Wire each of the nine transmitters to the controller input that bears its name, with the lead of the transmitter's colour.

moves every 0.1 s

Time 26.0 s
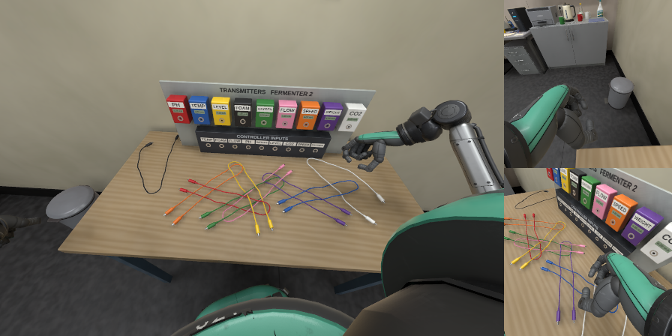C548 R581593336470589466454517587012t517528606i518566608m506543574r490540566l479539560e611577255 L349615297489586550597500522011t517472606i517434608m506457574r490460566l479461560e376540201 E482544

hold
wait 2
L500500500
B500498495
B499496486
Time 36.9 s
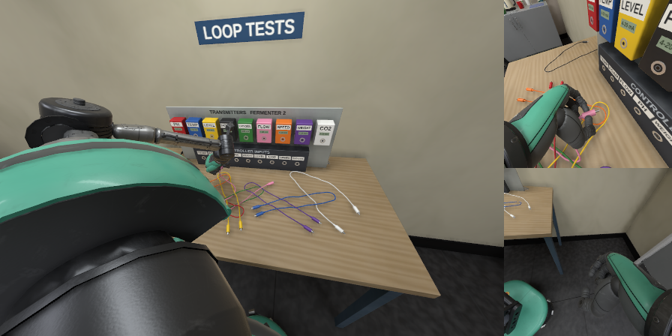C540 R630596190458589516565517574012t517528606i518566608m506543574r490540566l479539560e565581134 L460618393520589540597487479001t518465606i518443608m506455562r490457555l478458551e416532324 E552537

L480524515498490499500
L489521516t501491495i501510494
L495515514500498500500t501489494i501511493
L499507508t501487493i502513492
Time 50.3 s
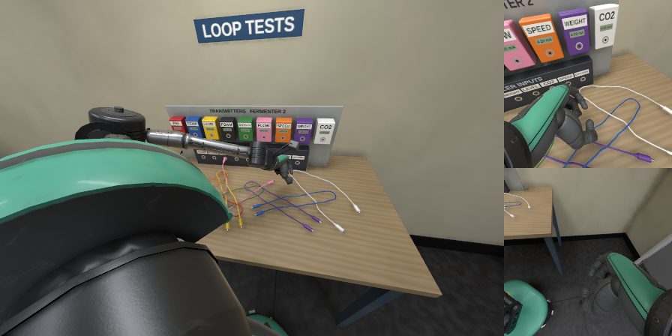C540 R630595190458589516565517574012t517528606i518566608m506543574r490540566l479539560e565580133 L533613365547587484476495403012t517472606i517434608m506456574r490459566l479461559e427540332 E552537

L528505477501518499500e515506508
L528504476501519499500
L526508475500519499500
L526508474500519498500
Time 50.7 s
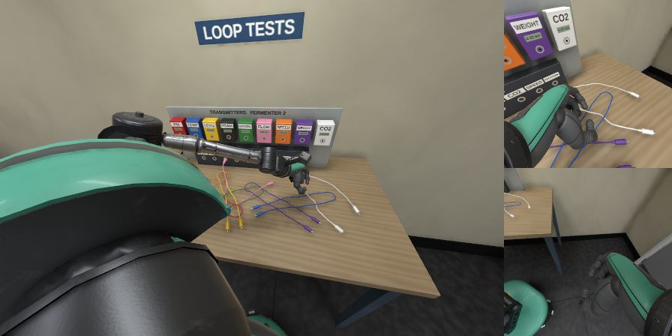C540 R630596190458589516565517574012t517528606i518566608m506543574r490540566l479539560e565581134 L544616356543587474453497412012t517472606i517434608m506456574r490459566l479461559e434544336 E552537

L527509474501518499500
L527509472501518499500
L526511471501519499500
L525514469500518498500e526509507
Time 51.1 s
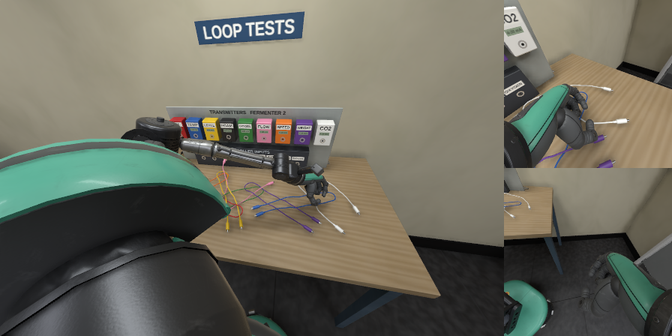C540 R630596190458589516565517574012t517528606i518566608m506543574r490540566l479539560e565580134 L556621343535586463429498430012t517472606i517434608m506456574r490459566l479461559e442549338 E552537

L525518468500516498500
L521520471501510499500
L516521475
L510520483
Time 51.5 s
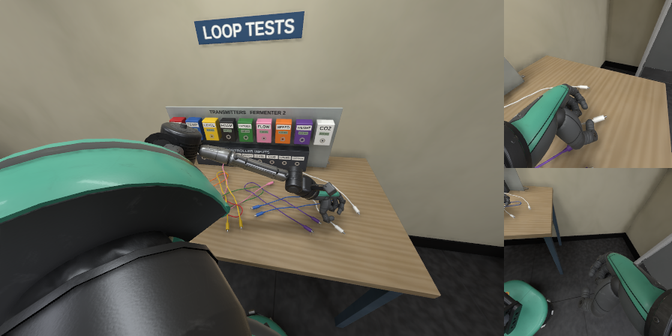C540 R630596190458589516565517574012t517528606i518566608m506543574r490540566l479539560e565580134 L564629330529586458419500442012t517472606i517434608m506456574r490459566l479461559e452554340 E552537

L505517491500500500500
L501510497
hold
hold
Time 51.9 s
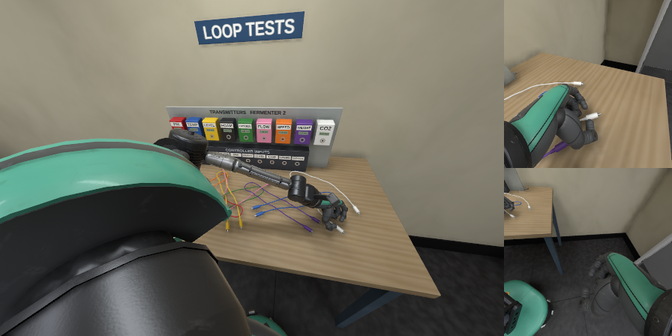C540 R630596190458589516565517574012t517528606i518566608m506543574r490540566l479539560e565580134 L566634328529586458419500442012t517472606i517434608m506456574r490459566l479461559e455558339 E552537

L500500500
Lt500498500i500502500
L503503499t500498499i500503499m500500499r500500499
L505506499500501500500t500498500i500501500m499500500r500501500
L506509499
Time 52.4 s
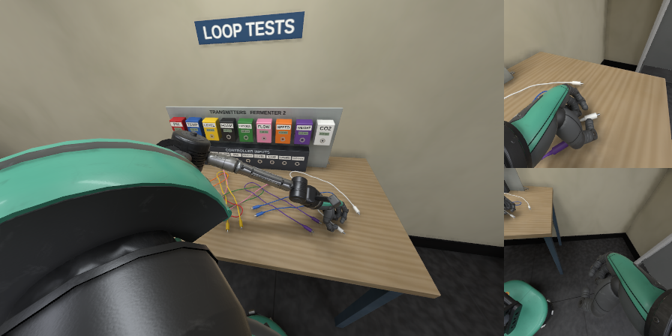C540 R630596190458589516565517574012t517528606i518566608m506543574r490540566l479539560e565580134 L567636327529586458418500443010t517471606i518436608m506456574r490460566l479461559e456559339 E552537

L504510499m500500501
L501512499
L500511500
L500508500
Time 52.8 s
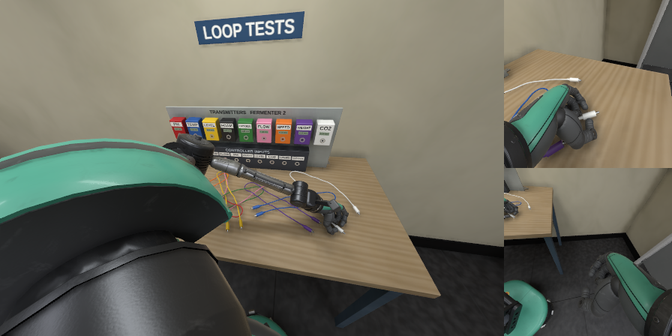C540 R630596190458589516565517574012t517528606i518566608m506543574r490540566l479539560e565580134 L568640327529586458418500443009t517470606i518435608m506456575r490460566l479461559e458561339 E552537

L500505500
hold
hold
Lt500498500i500503500
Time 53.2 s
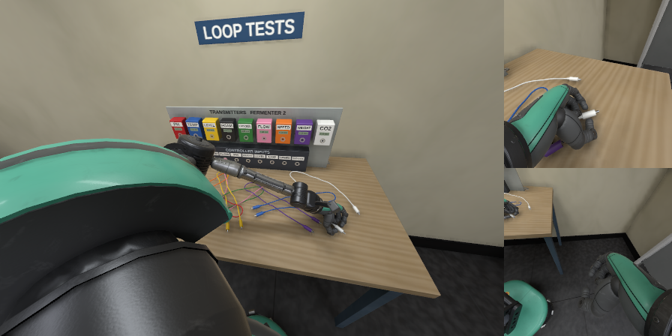C540 R630596190458589516565517574012t517528606i518566608m506543574r490540566l479539560e565580134 L568641327529586458418500443009t517470606i518435608m506456575r490460566l479461559e458562339 E552537

Lt500495500i500505500
hold
Li501505500
Li501505500
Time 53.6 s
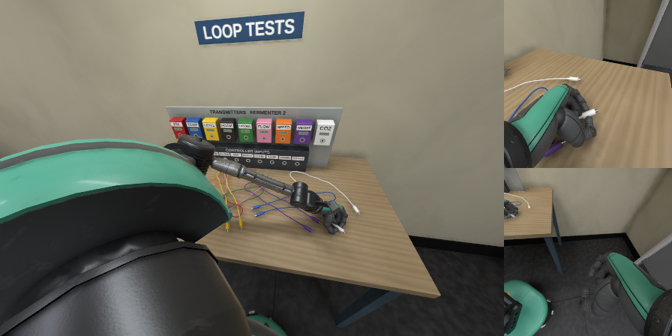C540 R630596190458589516565517574012t517528606i518566608m506543574r490540566l479539560e565580134 L568641327529586458418500443002t518466606i518441608m506456575r490460566l479461559e458562339 E552537

Lt500503500i501505500
Lt501496498i501506497m500500499r500499499l500500499
Lt501488494i502512493m500500497r500500497l501499498
Lt502482490i503516489l501499497
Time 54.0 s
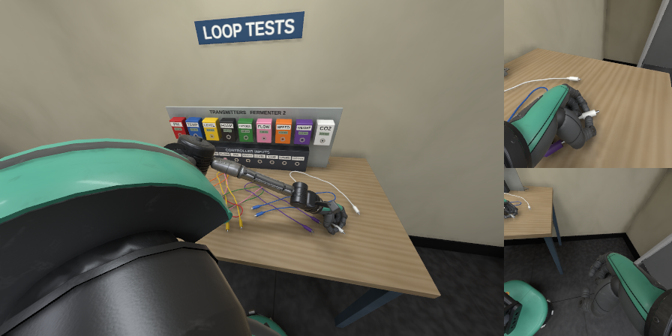C540 R630596190458589516565517574012t517528606i518566608m506543574r490540566l479539560e565580134 L568641327529586458418500443001t518465606i519444607m506456573r490460564l479461558e458562339 E552537

L500501500t502484492i503514491m500500497r500500497
Li503515491m500500497r500500497l500500498
Lt502486493i503514492m500500497r500500497l500500498
Lt501484491i503515490m500500497r500500497l500500498
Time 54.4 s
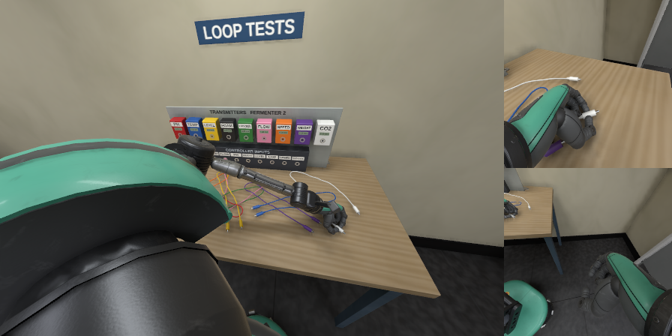C540 R630596190458589516565517574012t517528606i518566608m506543574r490540566l479539560e565580134 L568641327529586458418500443000t518465606i519444608m506456569r491460561l479460555e458562339 E552537

L500499501i504516490m500500497r500500497l500499498
L500490503t502483490m500500497l500499498
L500479506500499500500t502485492i503514491m500500497r500499498l500499498
L498473512499493500500t501490495i502511494m500500497r500499498l500499498
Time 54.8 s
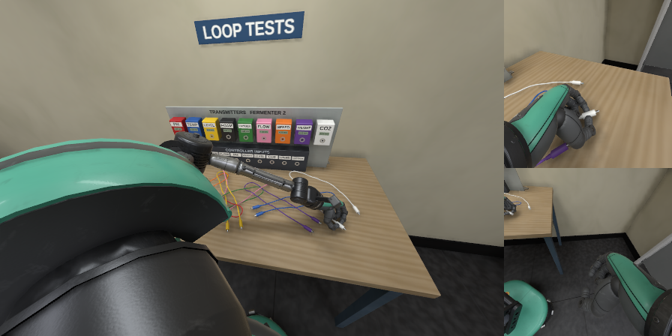C540 R630596190458589516565517574012t517528606i518566608m506543574r490540566l479539560e565580134 L568636329530586458419500441000t518465606i518444608m507456565r491460558l479459552e457560339 E552537

L496472517499487500500t501493497i502508496m500500497l500499498
L495476519500482501500t501493496m500499498r499499499
L495481520500481501500t501492496i502508495
L495485520500481501500r499499499e494496500
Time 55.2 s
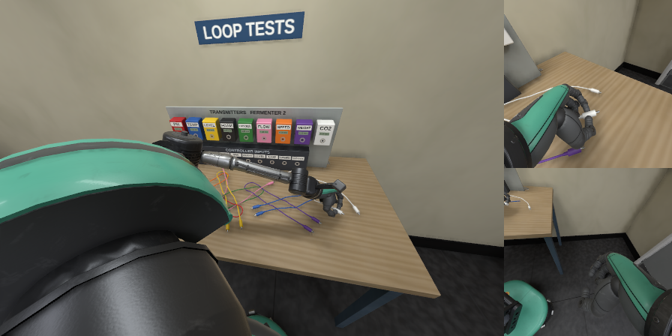C540 R630596190458589516565517574012t517528606i518566608m506543574r490540566l479539560e565580134 L566626338538586467436498423001t518465606i520444608m507455563r490459557l478458551e452558339 E552537

L494488520500481502500t501493496r500498499
L493489519499481502500
L492491519499481501500
L491492519499481501500
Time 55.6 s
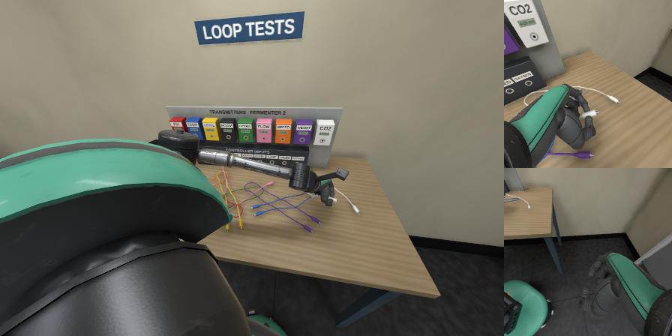C540 R630596190458589516565517574012t517528606i518566608m506543574r490540566l479539560e565580134 L564622346544587477460497408001t518465606i520444608m507455563r490457556l478458551e450557339 E552537

L491493518499481501500
L491494518499480501500
L491495518499480502500t501491496
L490495518499481502500t501492497
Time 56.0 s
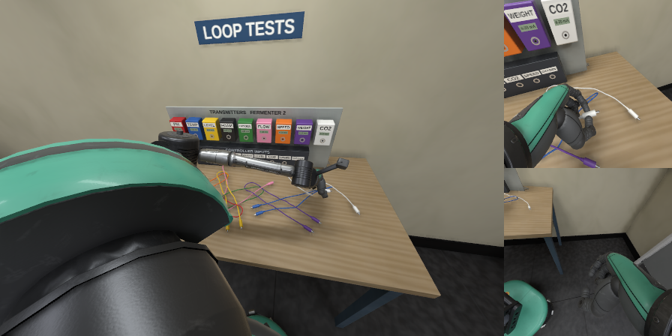C540 R630596190458589516565517574012t517528606i518566608m506543574r490540566l479539560e565580134 L560620354548587489488494401001t518465606i520444608m507455563r490457556l478458551e450558339 E552537

L490496518499481501500
L489497517499481501500
L488498517499481501500t501492496
L488498517499481501500
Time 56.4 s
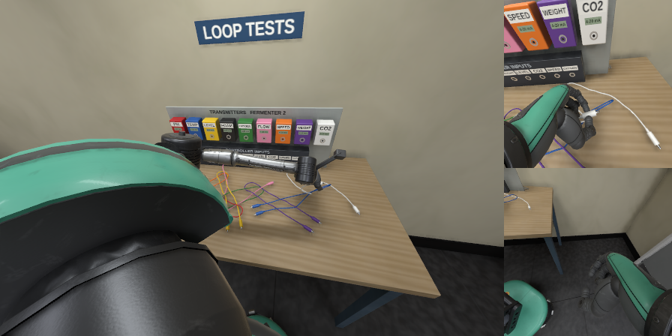C540 R630596190458589516565517574012t517528606i518566608m506543574r490540566l479539560e565580134 L556619361548588500512493401001t518465606i520444608m507455563r490457556l478458551e452559339 E552537

L488498517499481501500e507501501
L487499516499481501500e508499502
L487499516499481501500
L486500516499481501500
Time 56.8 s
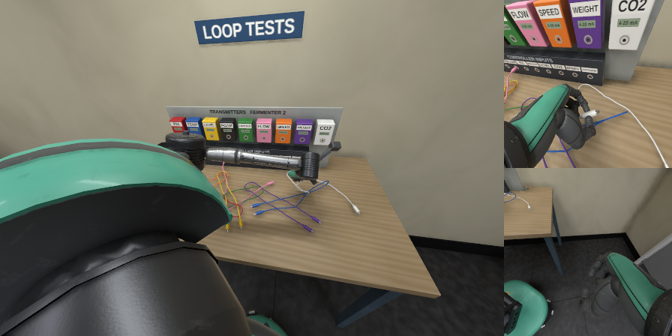C540 R630596190458589516565517574012t517528606i518566608m506543574r490540566l479539560e565580134 L549618370545588513542492410001t518465606i520444608m507455563r490457556l478458551e454559339 E552537

L486500517499481500500
L485501516498481500500
L484502515498480500500
L484502515499480501500
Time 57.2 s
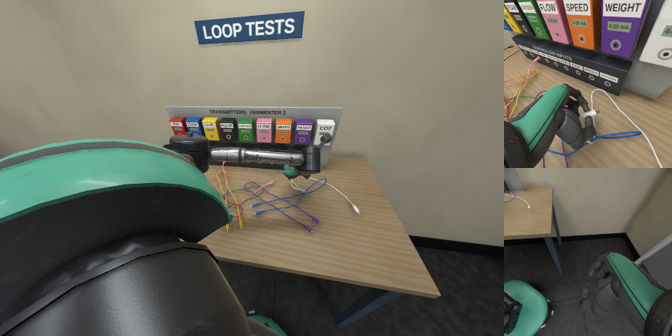C540 R630596190458589516565517574012t517528606i518566608m506543574r490540566l479539560e565580134 L543618377540589523566490425001t518465606i520444608m507455563r490457556l478458551e457560339 E552537

L484503516499481501500
L483503516498481500500
L482504515498481500500
L481505515499481500500
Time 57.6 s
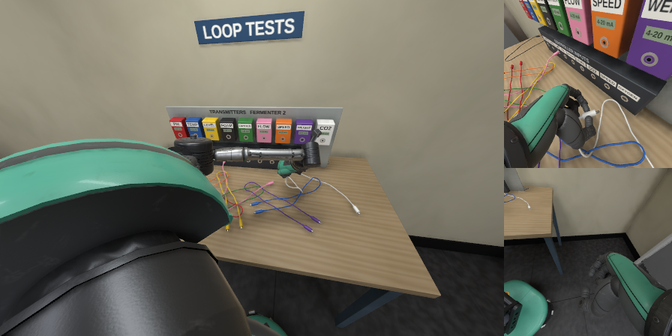C540 R630596190458589516565517574012t517528606i518566608m506543574r490540566l479539560e565580134 L535620384532589531584489447001t518465606i520444608m507455563r490457556l478458551e459562339 E552537

L481505516499481500500e505500500
L480506517499481499500
L479507517499481499500
L477509517499480500500
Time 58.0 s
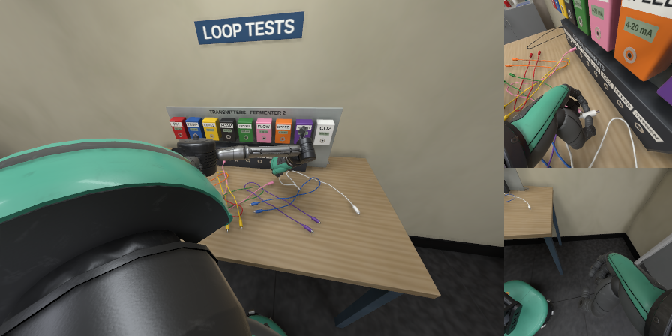C540 R630596190458589516565517574012t517528606i518566608m506543574r490540566l479539560e565580134 L526623391523590538595487472001t518465606i520444608m507455563r490457556l478458551e461563339 E552537

L476510518499482500500
L476512521499488499500
L478513522500494499500
L485512521t502492497
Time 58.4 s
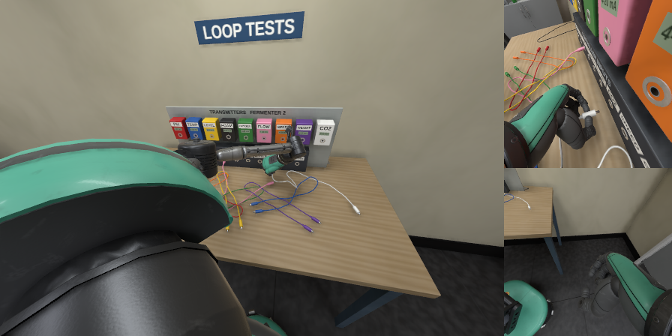C540 R630596190458589516565517574012t517528606i518566608m506543574r490540566l479539560e565580134 L517628400518590540598486487001t518465606i520444608m507455563r490457556l478458551e462564338 E552537

L492511516t503491496
L497506509t502491496
Lt502492496
hold
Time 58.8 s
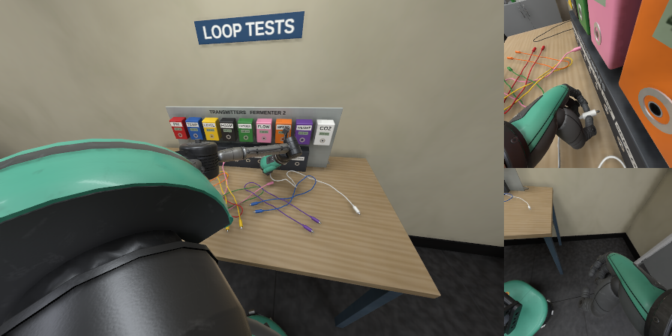C540 R630596190458589516565517574012t517528606i518566608m506543574r490540566l479539560e565580134 L515631403518590540598486487001t519465606i520444608m507455563r490457556l478458551e462565338 E552537

hold
L500500500
hold
L502500502
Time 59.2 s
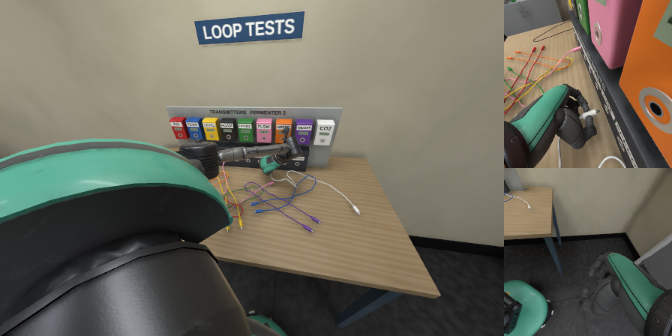C540 R630596190458589516565517574012t517528606i518566608m506543574r490540566l479539560e565580134 L515631403518590540598486487001t519465606i519444608m507455563r490457556l478458551e463565338 E552537

L502499505
L502499506
L501500506
L501500505
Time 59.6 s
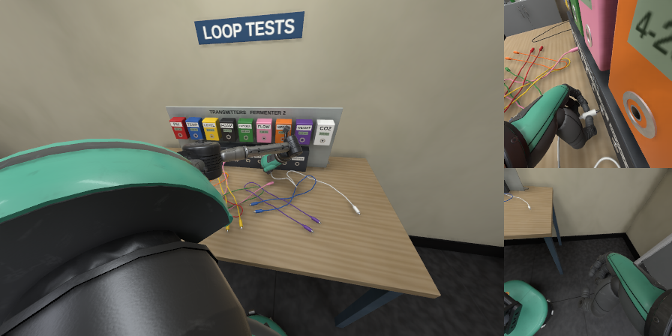C540 R630596190458589516565517574012t517528606i518566608m506543574r490540566l479539560e565580134 L516631406518590540598486487001t519465606i519444608m507455563r490457556l478458551e465565338 E552537

L501500505
L501499506
L501499505
L501499504
